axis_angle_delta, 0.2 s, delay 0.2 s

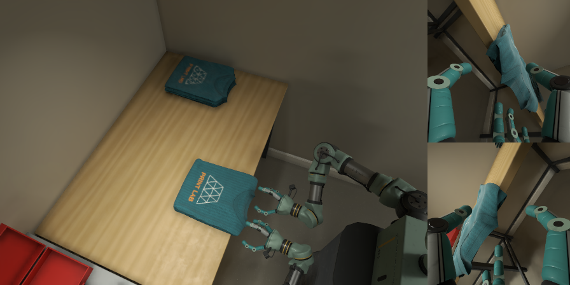R 557 -187 -18, 97 -14 -18, -18 2 -98, 106, tips 0 -61 147, 53 30 147, -53 31 147. L 556 -15 -17, 98 -13 -17, 17 -2 98, 106, tips 0 61 146, 53 -31 147, -53 -31 147. Base. Camera 517 396 1297, 23 -49 -84, -92 -39 -3

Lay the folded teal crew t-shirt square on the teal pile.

right position: 2.9 -0.1 -0.2; rotation: 0.38 0.92 0.09 0.1; gripper: 10.6; thumb: 0.0 0.0 0.0; index: 0.0 0.0 0.0; middle: 0.0 0.0 0.0
left position: 2.9 -0.1 -0.1; rotation: -0.05 0.31 -0.95 0.1; gripper: 10.7; thumb: 0.0 0.0 0.0; index: 0.0 0.0 0.0; middle: 0.0 0.0 0.0
base: 0.0 0.0 0.0
